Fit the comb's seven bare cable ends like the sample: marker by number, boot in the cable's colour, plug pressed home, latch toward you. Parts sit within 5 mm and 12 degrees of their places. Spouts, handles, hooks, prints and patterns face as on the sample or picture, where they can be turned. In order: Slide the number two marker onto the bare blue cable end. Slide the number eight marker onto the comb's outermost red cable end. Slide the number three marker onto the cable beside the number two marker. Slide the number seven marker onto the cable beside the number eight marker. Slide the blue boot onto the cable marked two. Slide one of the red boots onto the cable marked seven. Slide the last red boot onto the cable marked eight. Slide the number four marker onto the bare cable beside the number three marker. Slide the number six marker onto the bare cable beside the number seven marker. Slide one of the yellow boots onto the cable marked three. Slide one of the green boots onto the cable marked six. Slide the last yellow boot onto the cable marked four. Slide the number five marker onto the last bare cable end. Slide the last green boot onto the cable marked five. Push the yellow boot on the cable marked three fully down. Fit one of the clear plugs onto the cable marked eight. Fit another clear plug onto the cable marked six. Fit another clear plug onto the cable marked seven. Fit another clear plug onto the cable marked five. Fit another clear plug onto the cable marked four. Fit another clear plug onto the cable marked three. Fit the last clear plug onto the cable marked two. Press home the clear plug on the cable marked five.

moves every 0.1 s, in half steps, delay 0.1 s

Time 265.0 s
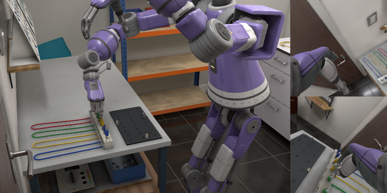C527 R452673554500600500528500404007t515531624i515563625m507544571r490540565e479605636 L471571492500600500594500535096t515512623i521394624m504394625r487393622e543574479

R499488502t500497500m499500502
R499476502t500498501m500500502
R500470500
R502472501501504498500m500500501
R502484501503530500500e498472522
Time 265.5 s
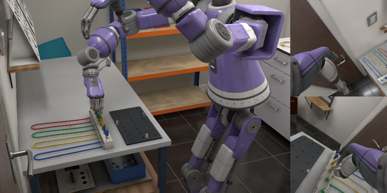C527 R452669554500600500528500404011t515528625i515565625m506543574r490540566e479602637 L471571492500600500594500535096t515512623i521394624m504394625r487393622e543574479

R500496500502556501500e498460534
R502500501500562500500
R502500501498562499500
R500498500498560499500e500464510
R503500500500560500500e502492510
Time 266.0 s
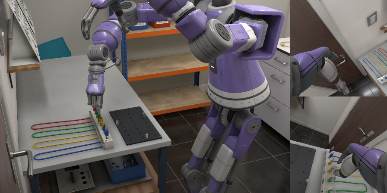C527 R452667555500600501484501401011t515528625i515565625m506544574r490540566e478593643 L471571492500600500594500535096t515512623i521394624m504394625r487393622e543574479

R503502500500562500500e504522511
R500500500500566500500
R497500500500570500500
R498498499499572502500
R500500500499572502500
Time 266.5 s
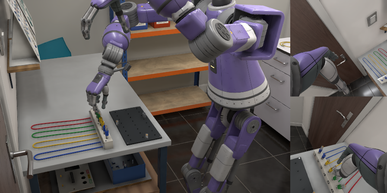C527 R452667555501600501431501427011t515528625i515565625m506544574r490540566e479596644 L471571492500600500594500535096t515512623i521394624m504394625r487393622e543574479

R500500500499572502500
R500502500502562501500e498512455
R501512498503536500500
R501520498500512500500
R502528501
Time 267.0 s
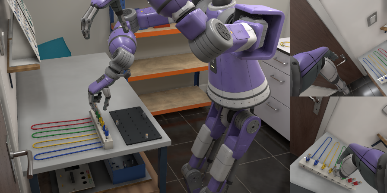C527 R452667555500600500403500474011t515528625i515565625m506544574r490540566e479601635 L471571492500600500594500535096t515512623i521394624m504394625r487393622e543574479

R499522502t500506499i500498500
R500512500t500507499i500496500
R500504500t500506500
Rt500504500i500496500
Rt500503500i500496500
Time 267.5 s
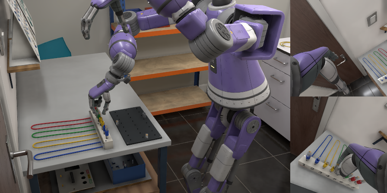C527 R452672555500600500403500475005t515533624i516563625m506544574r490540566e479603635 L471571492500600500594500535096t515512623i521394624m504394625r487393622e543574479

Rt500504500i500496500
Rt500504500i500496500
Rt500501500i500499500
Rt501504498i501495498m500500499
Rt501509496i502491496m500500497r500500497
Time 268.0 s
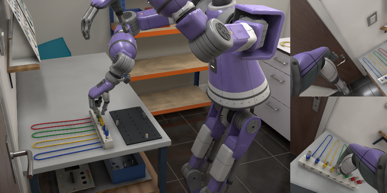C527 R452672555500600500403500475000t515537625i516559626m506544574r490540566e479603635 L471571492500600500594500535096t515512623i521394624m504394625r487393622e543574479

Rt501512495i502488495
R500496500t501512496m500500497r500500497
R500494500m500500497r500500497
Ri502490497m500500497
Rm500500497r500500497
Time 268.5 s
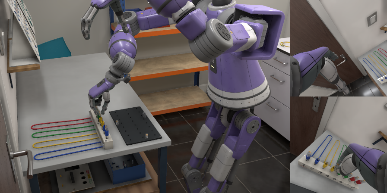C527 R452671555500600500403500475000t515538624i516557624m506544571r490540563e479603635 L471571492500600500594500535096t515512623i521394624m504394625r487393622e543574479

hold
Rm500500497r500501497
R500502500t501513495i502487495m500500497
R503506500m500500497r500501498
R503510500t501514495i501486495m500500497r500501498
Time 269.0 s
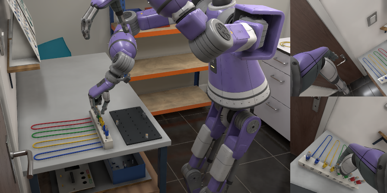C527 R452672555500600500403500475000t515539624i517557625m506544565r490541558e479603635 L471571492500600500594500535096t515512623i521394624m504394625r487393622e543574479

R503510500m500501498
R502508501500498500500
R499510502500492500500
R497512500
R500512500501508498500
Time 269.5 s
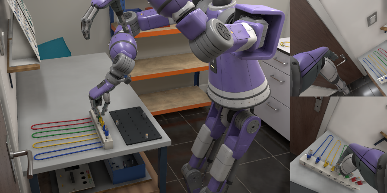C527 R453673555500600499404500473000t515538624i516557625m506545563r490542556e479604635 L471571492500600500594500535096t515512623i521394624m504394625r487393622e543574479

R502514501501516498500
R500514500500506500500
R500510500500494500500
R499502502e496492502
R500498500t503515495i502488495r500501500
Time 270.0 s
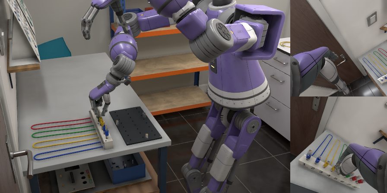C527 R453673555500600499403500475000t514538624i516556625m506545563r490542556e480605634 L471571492500600500594500535096t515512623i521394624m504394625r487393622e543574479

R500498500
hold
hold
hold
hold
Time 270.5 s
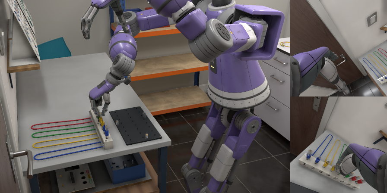C527 R453673555500600500403500475000t515538624i516557625m506545563r490543556e479604635 L471571492500600500594500535096t515512623i521394624m504394625r487393622e543574479

Rt502511496i501490496
Rt501504499i501497499
Rt500499500i500501500
Rt500499500i500501500
Rt500498500i500502500
Rt500498500i499502500
Rt500497500i499503500
Rt500498500i499501500
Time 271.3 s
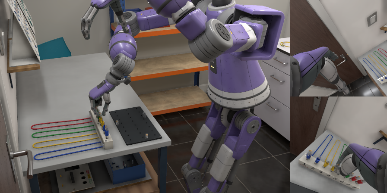C527 R452673555500600500403500475002t515535624i516559625m506545563r490543556e479604635 L471571492500600500594500535096t515512623i521394624m504394625r487393622e543574479

Rt500497500i500501500m500498503r500498504
Ri500501500m500499504r500497506
R500498500i500502500m500499508r500497507
R500484500499500504500r500499506
R504470501500500510500m500500503
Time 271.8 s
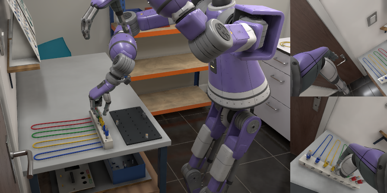C527 R453673555500600500403500475006t515532624i516561625m506544566r490540561e479604635 L471571492500600500594500535096t515512623i521394624m504394625r487393622e543574479

R517474504496500520500m500500502
R528486507494500526500m500500502r500500501
R522496505495500519500
Rm500500502
hold
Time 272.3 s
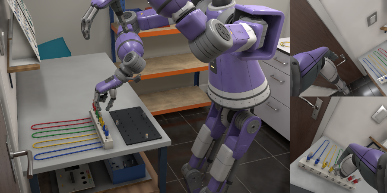C527 R456667556484599496405483475007t515532624i516563625m507543573r490540566e479604637 L471571492500600500594500535096t515512623i521394624m504394625r487393622e543574479

hold
hold
R503508500
R503516500
R500518500
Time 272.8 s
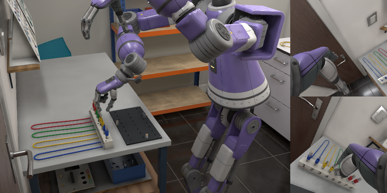C527 R456669556483599496405483475006t515532624i516563625m507543574r490540566e479605637 L471571492500600500594500535096t515512623i521394624m504394625r487393622e543574479

R500514500
R502518501e501502496
R503522503i499501501
R502522504
R502526504
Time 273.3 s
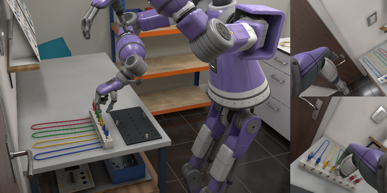C527 R456670555482598495405481476006t515532624i515562625m507543574r490540566e480605636 L471571492500600500594500535096t515512623i521394624m504394625r487393622e543574479

R502528504
R500524503i500500501
hold
hold
hold
R500512503i499502501
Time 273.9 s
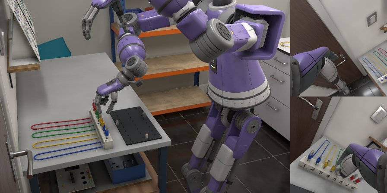C527 R456671555481598495405480476006t515532624i515562625m507543574r490540566e480606636 L471571492500600500594500535096t515512623i521394624m504394625r487393622e543574479

R497500503
R497490503
R497482503
R500484500i500500499
Ri500499499
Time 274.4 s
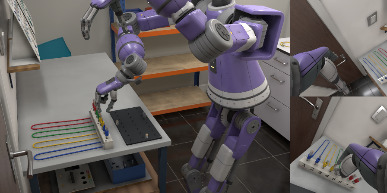C527 R456669556483598496405483475007t515532624i515563627m507543574r490540566e479605637 L470571492500600500594500535096t515512623i521394624m504394625r487393622e543574479

hold
hold
R500512500
R500520500
R501518498
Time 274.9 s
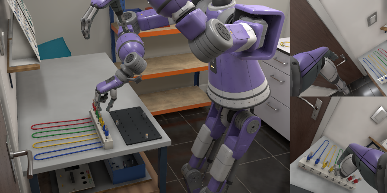C527 R456668556483599496405483475006t515532624i515562626m507543574r490540566e479605637 L471571492500600500594500535096t515512623i521394624m504394625r487393622e543574479

R501510498
R502508501
R499512504e500498500
R499514502
R500516500
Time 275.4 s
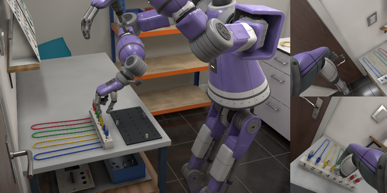C527 R456670556483598495405482475006t515532624i515562625m507543574r490540566e480605636 L471571492500600500594500535096t515512623i521394624m504394625r487393622e543574479

R503518503
R505520504i500502500
R503522503
R502522501
R502524501i500501501
